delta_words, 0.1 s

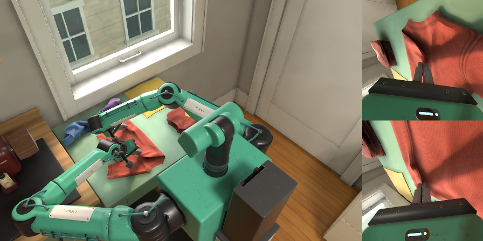R -289 1125 982, 43 71 56, -59 69 -42, 2. L -200 1117 814, 47 74 48, -73 63 -26, 4. Base. Camera 1912, 0 74 67, 100 -1 0

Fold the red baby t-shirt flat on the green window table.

R left 5 down 1 near 4 open 2 L left 7 down 1 near 6 tipaway 0 open 2 B500500500
